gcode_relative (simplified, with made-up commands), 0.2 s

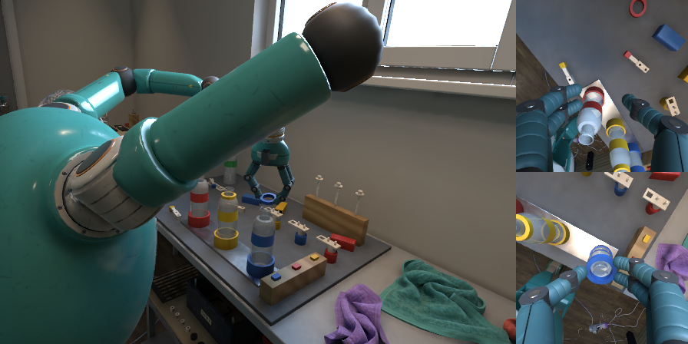R 395 -153 229, 17 7 -98, 50 -87 2, 33, tips 0 -28 145, 12 22 146, -12 22 146. L 460 219 218, -1 0 -100, 83 -56 -1, 51, tips 0 35 145, 12 -34 147, -12 -33 146. Base. Camera -105 -642 510, 65 70 -31, 75 -66 8

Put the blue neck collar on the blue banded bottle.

T1 G91 G1 X-10.8 Y-5.8 Z-5.2 A0.3 B-1.1 C0.0 S18.4
T2 G91 G1 X36.8 Y21.5 Z-30.4 A0.0 B0.2 C6.1 S51.6
